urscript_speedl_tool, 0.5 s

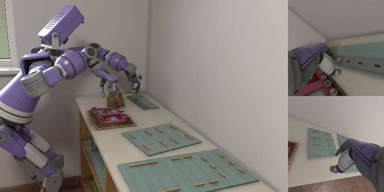R -153 409 1354, 0 100 0, 99 0 -11, 27, tips 15 18 125, 15 76 126, 6 43 74, -10 40 66. L -42 582 1991, -10 99 4, -40 0 -92, 22, tips 15 -21 124, 15 -73 126, 6 -44 74, -10 -40 66. Base. Camera 661, 1 29 96, 100 -4 0

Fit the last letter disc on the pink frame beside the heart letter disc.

speedl(in_tool([0.000, 0.000, 0.000, 0.00, 0.00, 0.00]), a=5) # right
rq_move(182) # right
set_thumb([0.000, 0.000, 0.000]) # right
set_index([0.000, 0.000, 0.000]) # right
set_middle([0.000, 0.000, 0.000]) # right
set_ring([0.000, 0.000, 0.000]) # right
speedl(in_tool([-0.012, -0.087, 0.001, -0.01, 0.00, -0.07]), a=5) # left
rq_move(196) # left
set_thumb([0.000, 0.000, 0.000]) # left
set_index([0.000, 0.000, 0.000]) # left
set_middle([0.000, 0.000, 0.000]) # left
set_ring([0.000, 0.000, 0.000]) # left
set_base([0.000, 0.000, 0.000])
